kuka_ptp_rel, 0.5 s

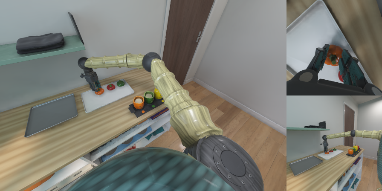R joints 94 19 80 73 -84 -83 11, 886 9 875, 1 -1 -100, 68 -73 1, 40. Torso joints 582. Base. Head -29 45. Camera 121 -40 1432, 61 -34 -71, -49 -87 0

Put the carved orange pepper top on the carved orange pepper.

PTP_REL {A1 0.07, A2 0.06, A3 -0.01, A4 0.14, A5 0.05, A6 -0.02, A7 0.08}
GRIP(7.3)
